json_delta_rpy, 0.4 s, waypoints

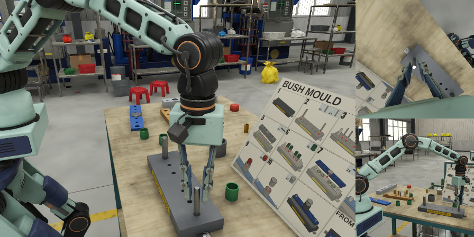R 461 -455 93, 1 0 -100, -86 51 -1, 23. Base. Camera 289 -852 431, 29 88 -38, 95 -32 -1

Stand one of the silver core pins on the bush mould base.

{"arm": {"position": {"x": 0.5, "y": 2.4, "z": 27.2}}, "base": {"forward": -0.1, "left": -0.2, "turn_left": 0.0}}
